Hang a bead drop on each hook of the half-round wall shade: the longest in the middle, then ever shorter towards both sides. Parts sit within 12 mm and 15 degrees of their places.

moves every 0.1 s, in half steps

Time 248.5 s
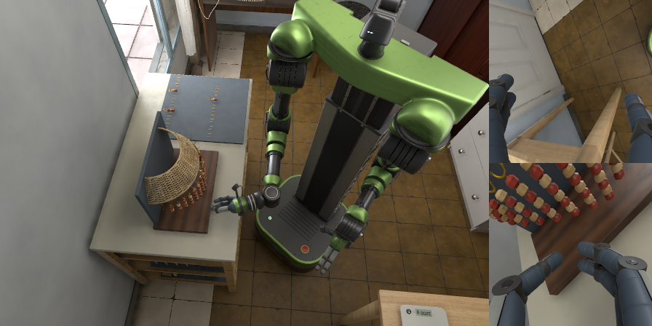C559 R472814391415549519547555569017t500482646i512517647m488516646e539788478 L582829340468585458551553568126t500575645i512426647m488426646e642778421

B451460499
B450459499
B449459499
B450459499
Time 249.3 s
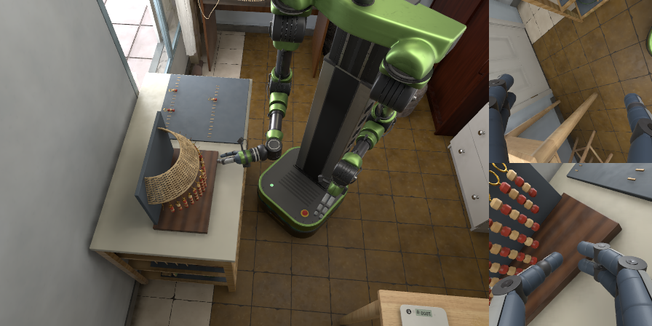C559 R477814446415549519547556569017t500482646i512517647m488516646e544788532 L587829394468585458551553567126t500575645i512426647m488426646e647778474

B475480499
B483486500
B491493500
hold
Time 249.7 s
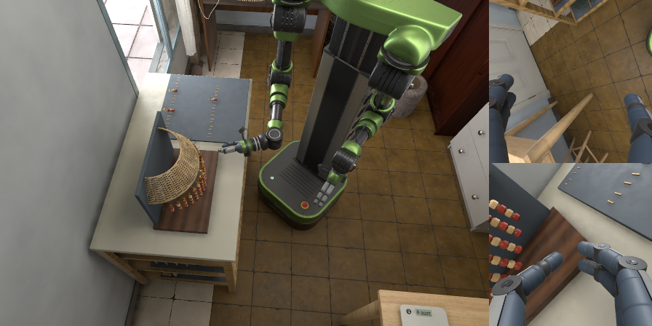C559 R478814457415549519547556569017t500482646i512517647m488516646e546788542 L588829405468585458551553567126t500575645i512426647m488426646e648778485

hold
hold
hold
hold
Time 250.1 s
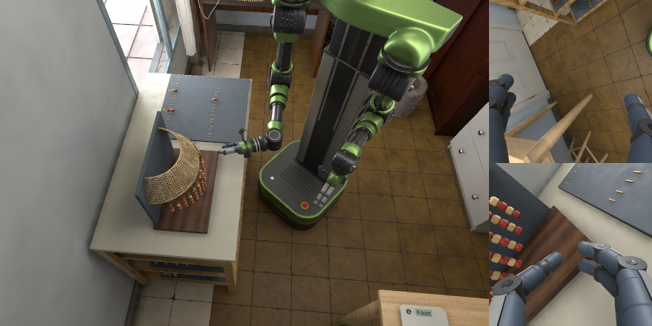C559 R478814455415549519547555569017t500482646i512517647m488516646e546788542 L588829404468585458552553567126t500575645i512426647m488426646e648778485

R474498518497498503500
R447498530496496506500
R422498543492494507500
R411498549493492509500
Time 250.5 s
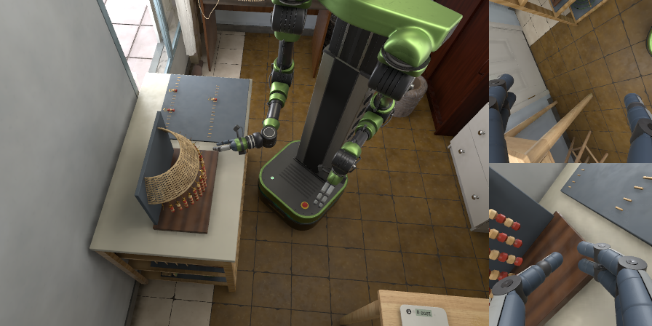C559 R470814460413547516544558568017t500482646i512517647m488516646e549788545 L588829404468585458552553567126t500575645i512426647m488426646e648778485

R411496553491490510500
R413496555493490509500
R417498553494492506500
R419500553495492504500
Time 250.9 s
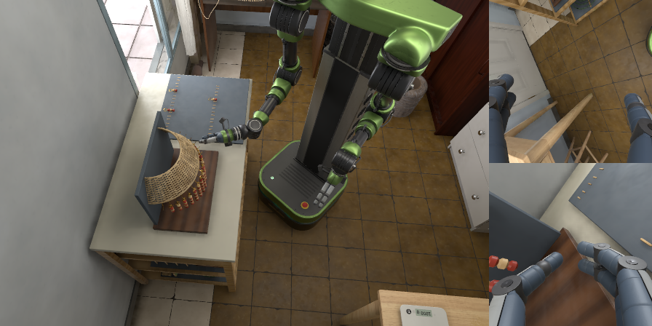C559 R453813469410544509538564567017t500482646i512517647m488516646e557787547 L588829404468585458552553567126t500575645i512426647m488426646e648778485

R420500550496492499500
R421500547496490495500
R421500546497490491500
R421500546495488487500
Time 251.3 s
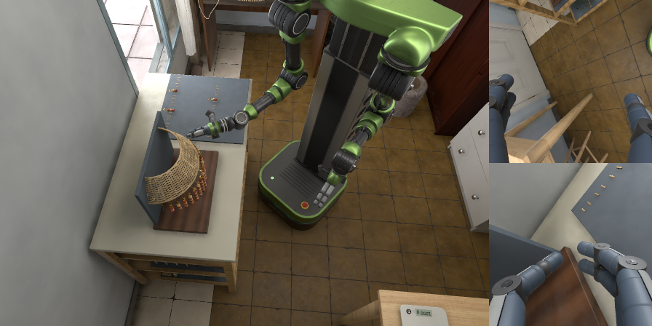C559 R438814477411546503535565568017t500482646i512517647m488516646e561787541 L588829404468585458552553567126t500575645i512426647m488426646e648778485

R424502549496488482500
R430502553495486481500
R438502558496484478500
R446500562498484475500
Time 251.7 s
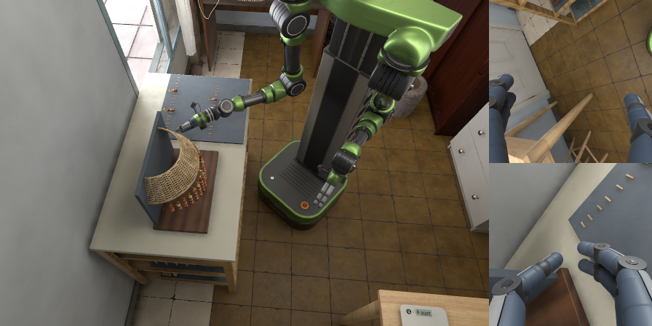C559 R425814486417556494537562569017t500482646i512517647m488516646e558788532 L588829404468585458552553567126t500575645i512426647m488426646e648778485

R453502566501484472500
R460502567504486469500
R466502570504486464500
R470502570507486459500
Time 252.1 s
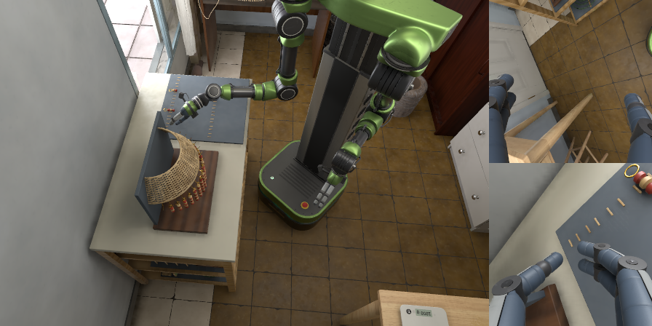C559 R417815498430570487541554573017t500482646i512517647m488516646e549790528 L588829404468585458552553567126t500575645i512426647m488426646e648778485

R474502571509488459500
R478502569510490456500
R484502567512490455500
R485504565512490455500
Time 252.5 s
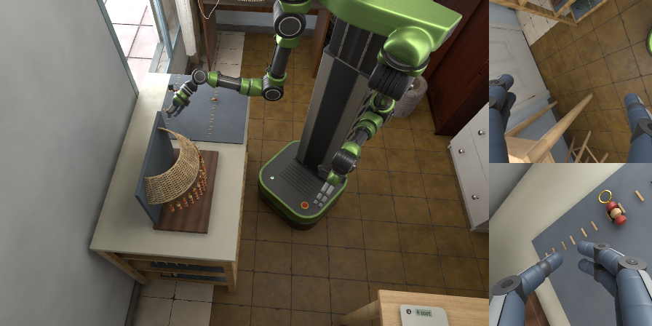C559 R413816511452587487548538579017t500482646i512517647m488516646e533789528 L588829404468585458552553567126t500575645i512426647m488426646e648778485

R490508561514492457500
R492512556514492457500
R496514553514492457500
R497516546512492457500
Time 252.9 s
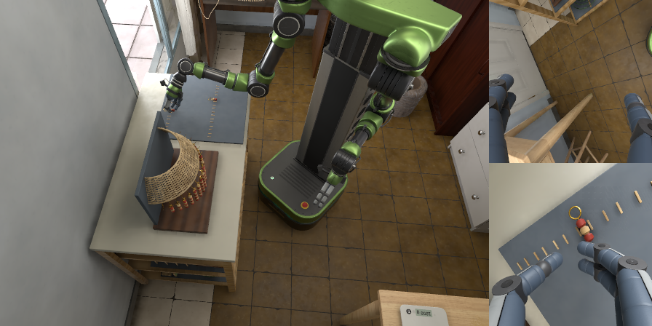C559 R412819522478597493551517584017t500482646i512517647m488516646e517786530 L588829404468585458552553567126t500575645i512426647m488426646e648778485

R499516539512494462500
R500514530510494469500
R502508516505496479500
R502502506503498490500
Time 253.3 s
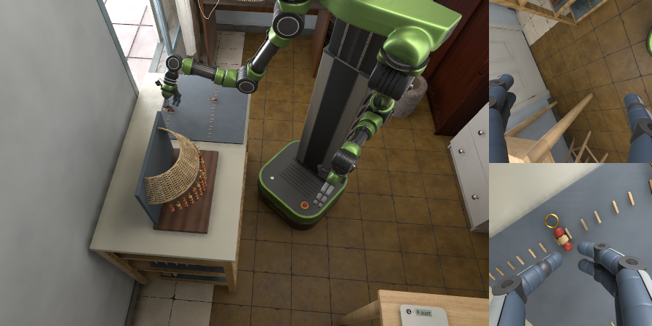C559 R412822528499600499550502587017t500482646i512517647m488516646e505781532 L588829404468585458552553567126t500575645i512426647m488426646e648778485

hold
hold
hold
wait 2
R504498499
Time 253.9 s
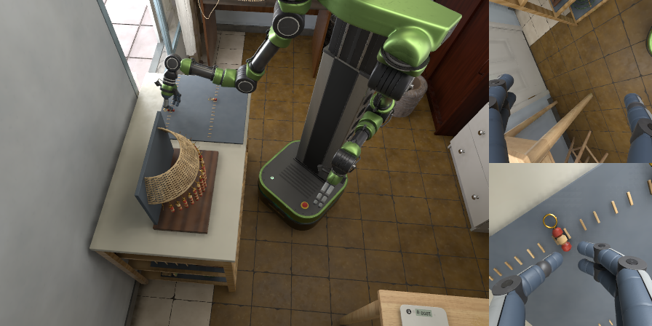C559 R412822528500600499549501587017t500482646i512517647m488516646e505781532 L588829404468585458552553567126t500575645i512426647m488426646e648778485

hold
hold
hold
R500502494
R498508490500498500500
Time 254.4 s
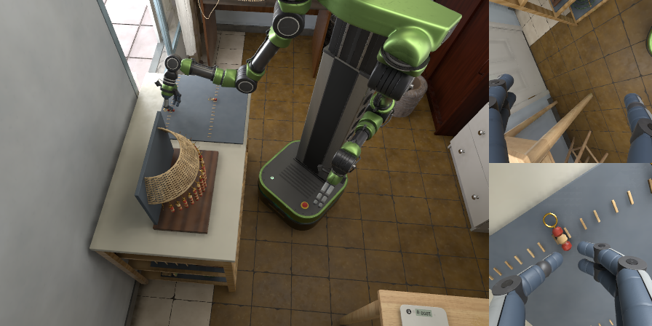C559 R412822527500600499549501587017t500482646i512517647m488516646e505781532 L588829404468585458552553567126t500575645i512426647m488426646e648778485

R498514490
R501516496
R502518499
R502520499
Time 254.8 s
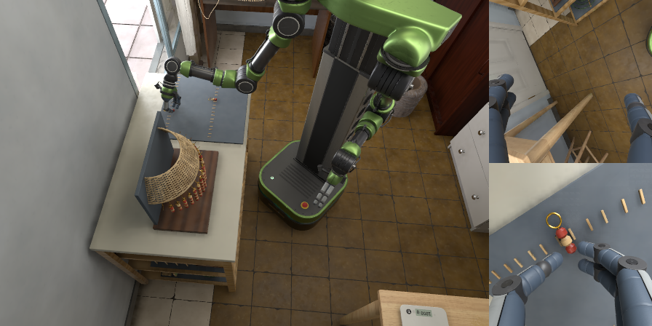C559 R412825526500600499549501587017t500482646i512517647m488516646e505781532 L588829404468585458552553567126t500575645i512426647m488426646e648778485

R502518499
R502512499
R503506501
hold
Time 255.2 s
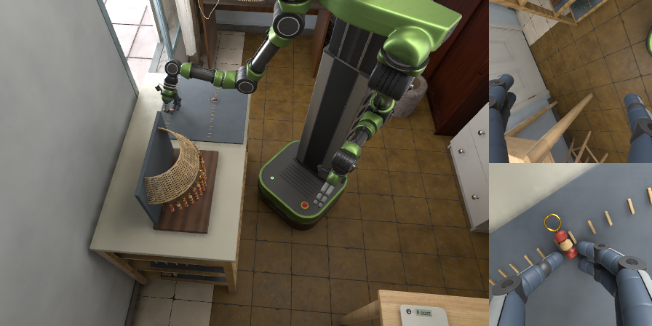C559 R411828526500600499549501587017t500482646i512517647m488516646e505781532 L588829404468585458552553567126t500575645i512426647m488426646e648778485

hold
Ri500501500
hold
Rt500505500i500496500m500497501
Ri500495500m500496500
Rt500505500m500495500
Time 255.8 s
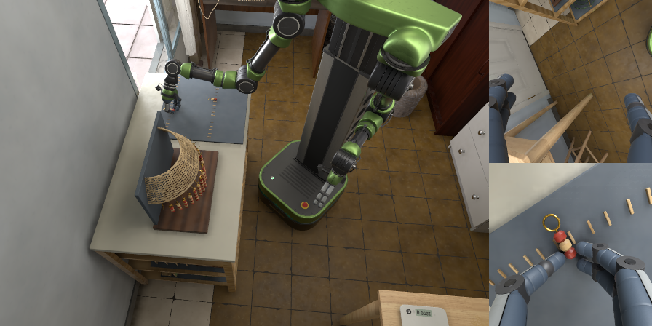C559 R412828526500600499549501587011t500486646i512514647m488514647e505781532 L588829404468585458552553567126t500575645i512426647m488426646e648778485

Rt500503499i500496499m500497499
R501498497t500506498i500494498m500495499
R500492494
R498486490m500497499
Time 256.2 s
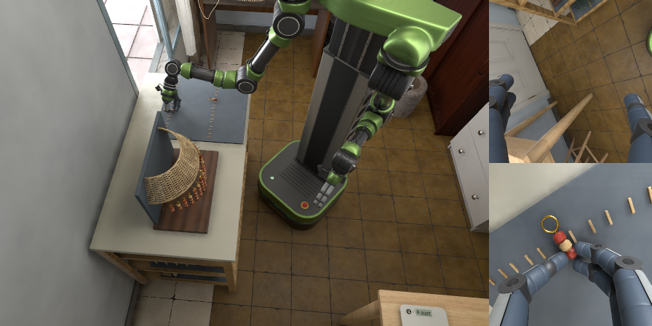C559 R411828525500600499549501587005t500489645i512513647m488509646e505781532 L588829404468585458552553567126t500575645i512426647m488426646e648778485

R488486490i500494498m500498499
R477494489
R480506490
R490514495
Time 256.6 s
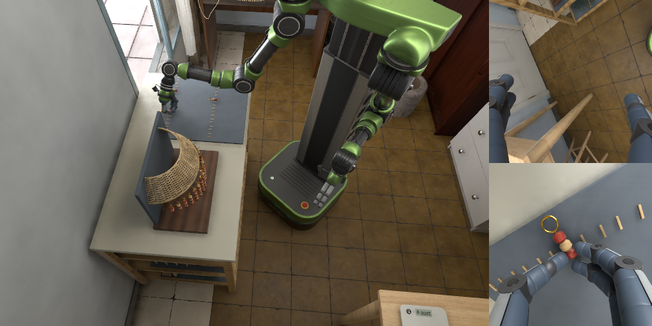C559 R408828524500600499549500587005t500489645i512513647m488508645e502780531 L588829404468585458552553567126t500575645i512426647m488426646e648778485

R499506498
R503490501
R503470501
R502454499
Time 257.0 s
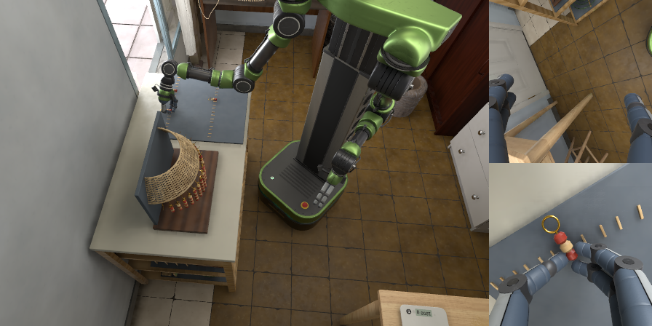C559 R408826524500600499549501587004t500489645i512513647m488508645e502780531 L588829404468585458552553567126t500575645i512426647m488426646e648778485

R502460499
hold
hold
hold
hold
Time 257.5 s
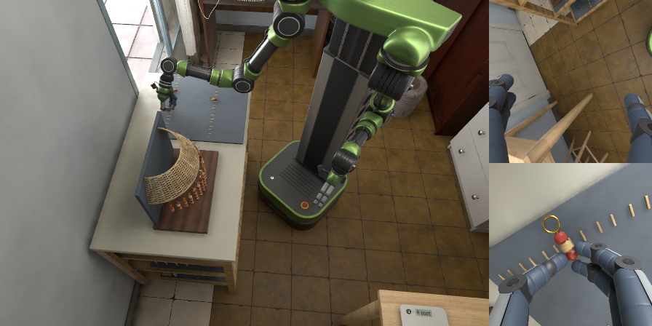C559 R408822524500600499549501587004t500489645i512513647m488508645e501780531 L588829404468585458552553567126t500575645i512426647m488426646e648778485

R507494495496494508500t500503499
R510488488493488515500t500502499i500495498m500501500
R517482481487482524500
R521480475485478529500i500495499m500501501
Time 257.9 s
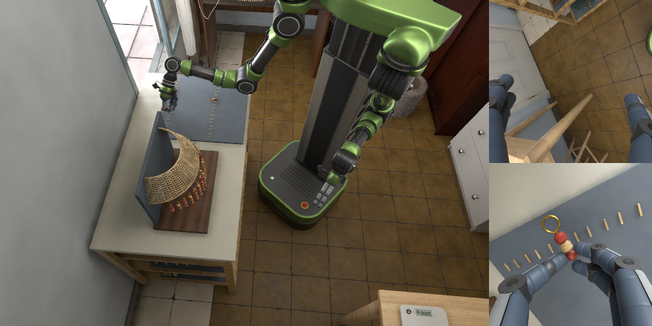C559 R409820521490599494541510591005t500488645i512513647m488508645e505781531 L588829404468585458552553567126t500575645i512426647m488426646e648778485

R526478472482476532500
R529476468480476533500
R533476463480476533500
R536476459480476533500t500502500i500495498
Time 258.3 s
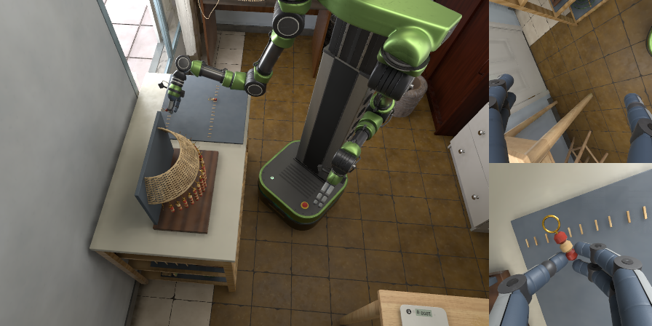C559 R414816515472594479523528593005t500489645i512513647m488509646e516785531 L588829404468585458552553567126t500575645i512426647m488426646e648778485

R539476456480476533500
R539474454481476535500
R542474451481476535500t500502499
R543476448480476533500i500497499m500501500
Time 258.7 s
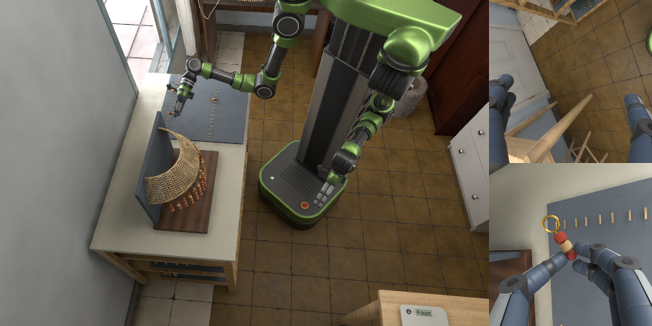C559 R421811506458583463502542591006t500488646i512513647m488509646e527788530 L588829404468585458552553567126t500575645i512426647m488426646e648778485

R545478448480476533500t500501499
R544478446480476533500
R545478443481478535500t500502500i500496499
R545478441481478535500
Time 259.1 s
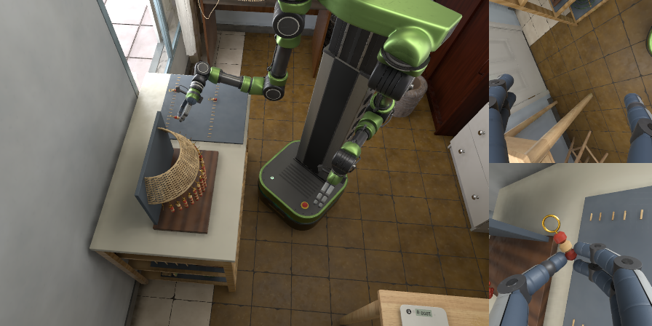C559 R429807495448567447479550584007t500487646i512512647m488510646e537789528 L588829404468585458552553567126t500575645i512426647m488426646e648778485

R547478441479478535500t500503499m500499500
R545478441479478535500
R545480441479480535500t500502499
R543482442479480535500m500501500
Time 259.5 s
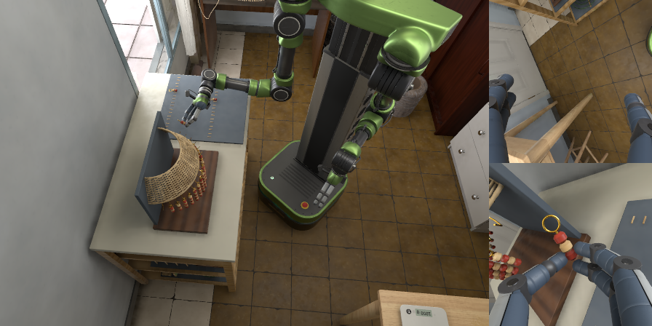C559 R436803484443547432457553573006t500488645i512513647m488509646e545790527 L588829404468585458552553567126t500575645i512426647m488426646e648778485

R541482443479480535500t500501500i500497499
R538482446479480535500
R535482449479482535500
R532484454480482533500
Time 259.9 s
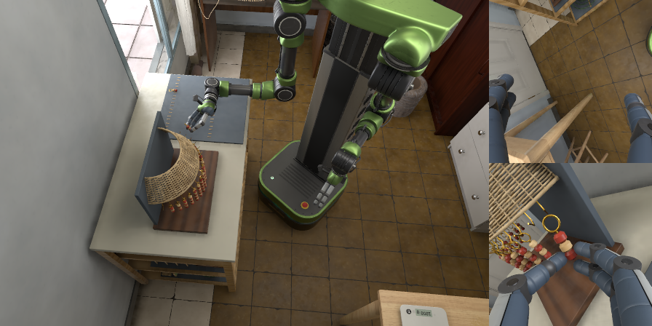C559 R443799474444525421438550560007t500487646i512513647m488510646e549789527 L588829404468585458552553567126t500575645i512426647m488426646e648778485

R526486461483484530500
R521488469485488524500
R513492483491492516500
hold
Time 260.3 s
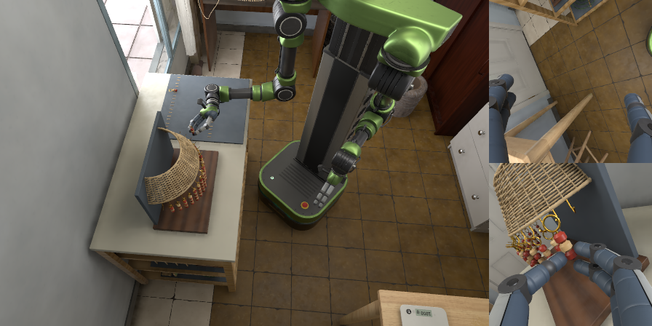C559 R447797469447511416427545551007t500487646i512513647m488510646e549790527 L588829404468585458552553567126t500575645i512426647m488426646e648778485

hold
hold
R490502484501500504500
R481504471505500507500
R476506464
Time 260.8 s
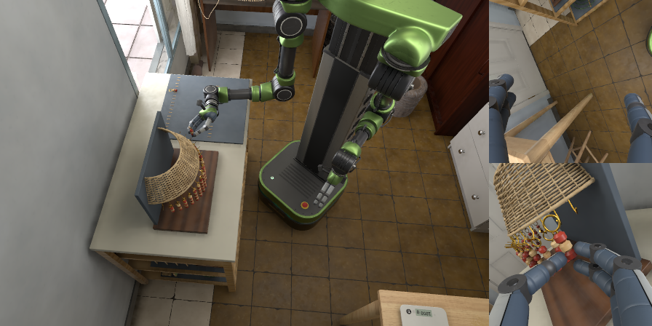C559 R445797466448510415426543551007t500487646i512513647m488510646e547790527 L588829404468585458552553567126t500575645i512426647m488426646e648778485

R478504470
R484506474501500502500
R487508477
R489512481
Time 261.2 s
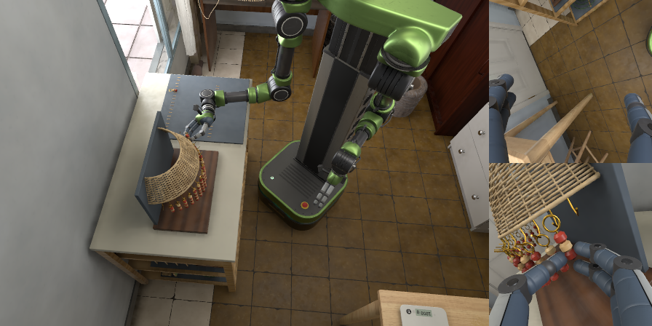C559 R442799461447510415425542552007t500487646i512513647m488510646e543790527 L588829404468585458552553567126t500575645i512426647m488426646e648778485

R490514484
R493512488
R495512493
R499508496
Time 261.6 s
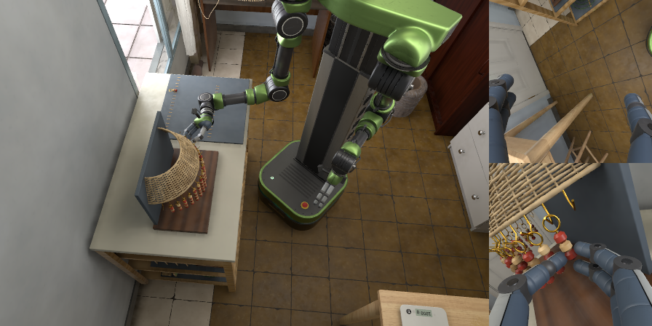C559 R440801458447510416425542552007t500487646i512513647m488510646e540790527 L588829404468585458552553567126t500575645i512426647m488426646e648778485

hold
hold
hold
R503498503t500501499i500499499
